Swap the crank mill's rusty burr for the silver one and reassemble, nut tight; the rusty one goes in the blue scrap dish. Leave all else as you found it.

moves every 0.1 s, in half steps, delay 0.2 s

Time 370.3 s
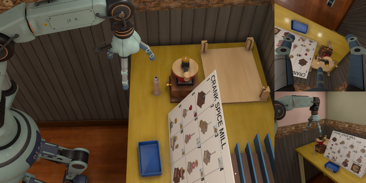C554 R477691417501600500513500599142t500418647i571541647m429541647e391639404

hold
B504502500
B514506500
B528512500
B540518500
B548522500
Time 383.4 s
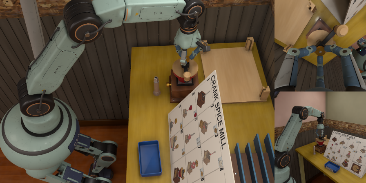C554 R528727454500600500402500482028t500478645i519511645m480511645e447649427

R500500500500524500500
R500500500500566500500
R500500500500594500500
R500500500500604500500
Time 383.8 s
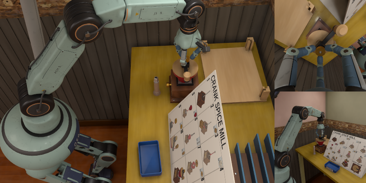C554 R528727454500600500400500496031t500477645i521511645m479511645e447649427

R500500500498604501500t500498501i502501501m498501501
R500500500498604501500t500497501i502502501m498502501
R500500500500604500500t500497501i503502501m498502501
R500500500500606500500t500498501m498502501
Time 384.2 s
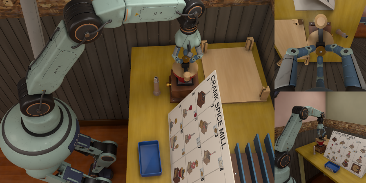C554 R528727454500600500426500567032t500476646i521512645m479512645e447649427

R500500500498604501500t500498501i501501501
R500500500498604501500
R500500500498606501500
R500500500500606500500
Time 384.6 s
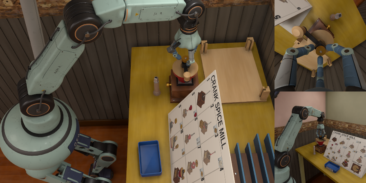C554 R528727454500600500496500600038t500473647i524513646m477514647e447649427

R500500500499604498500
R500500500498604501500
R500500500498604501500
R500500500500606500500
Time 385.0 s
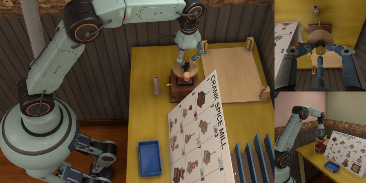C554 R528727454500600500569500572038t500473647i524514647m476514647e447649427

R500500500500604500500
R500500500500604500500
R500500500498604501500
R500500500498604501500
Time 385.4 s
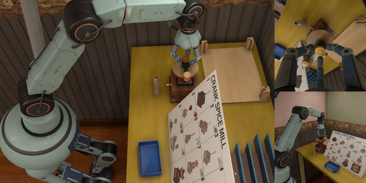C554 R528727454500600500600500501038t500473647i524514647m476514647e447649427

R500500500499604498500
R500500500499604498500
R500500500500604500500
R500500500500604500500
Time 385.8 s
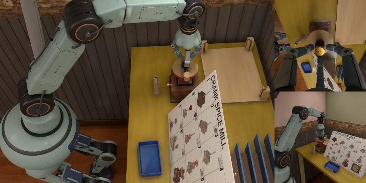C554 R528727454500600500577500436038t500473647i524514647m476514647e447649427

R500500500498604501500
R500500500498604501500
R500500500499604498500
R500500500499604498500
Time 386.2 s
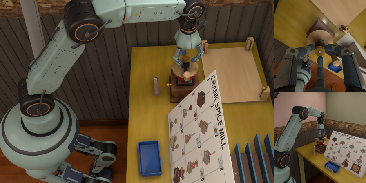C554 R528727454500600500498500400038t500473647i524514647m476514647e447649427

R500500500500604500500
R500500500500604500500
R500500500498582501500
R498500501498540501500
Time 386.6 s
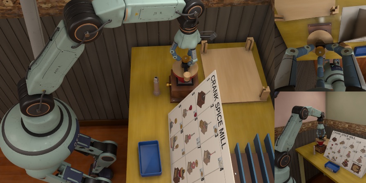C554 R528727454500600500435500424038t500473647i524514647m476514647e446649427

R500500500
hold
hold
Rt500506500i496497500m504497500
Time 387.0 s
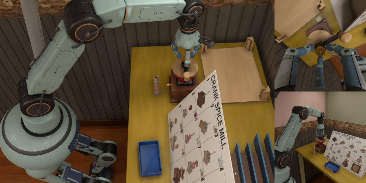C554 R528727454500600500411500453038t500473647i524514647m476514647e447649427

hold
Rt500506500i495497500m504497500
Rt500506500i495498500m505498500
Rt500506500i495498500m501500500
Rt500502499i499500499m502499499
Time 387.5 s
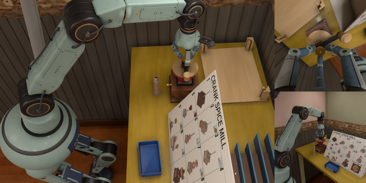C554 R528727454500600500412500453028t500479647i519511647m480511647e447649427

Rt500508496i490494495m511494495
Rt500514493i483490491m518489491
R500500500502476499500t500515493i483490490m519489490
R500500500502434499500
R500498500500406500500i484491491
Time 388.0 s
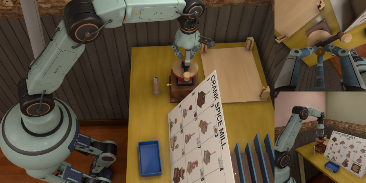C554 R528727454500600500413500451024t500481647i517510646m481510647e446649427

R500498500500398500500i483491491m520490490
R499500498500396500500t500516492i481490489m522489488
R499498498500396500500t500518491i479488487m524488486
R499498498501396502500t500519490i477488486m525487485
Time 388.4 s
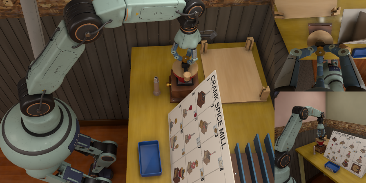C554 R528727454500600500456500410023t500481647i517509646m481510647e447649427

R499498498503396500500
R500498497502396499500
R500498497500394500500
R500498497500396500500
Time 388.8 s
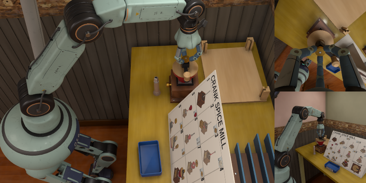C554 R528727454500600500542500409023t500481646i517508646m482510646e446649427

R500498497502394499500
R502498496502394499500
R502498496500396500500
R502498496500398500500
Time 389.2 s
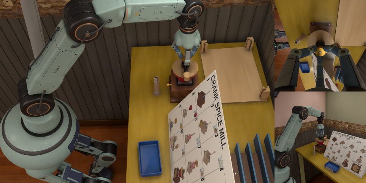C554 R527727454500600500591500458023t500481646i517509646m482510646e446649427

R503498498500394500500
R503498498502394499500
R503498498502396499500
R503498498500396500500
